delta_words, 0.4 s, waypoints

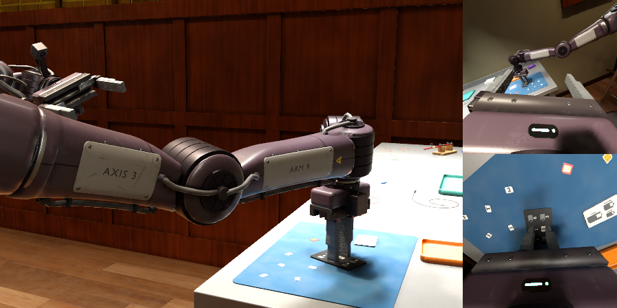R 190 325 860, 0 100 0, 76 0 65, 22. L -253 60 951, 78 7 -62, -59 38 -71, 110. Camera 340, 0 17 99, 100 0 0

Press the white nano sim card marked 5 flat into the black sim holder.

R left 6 down 1 near 5 tipaway 0 L right 0 tipaway 0
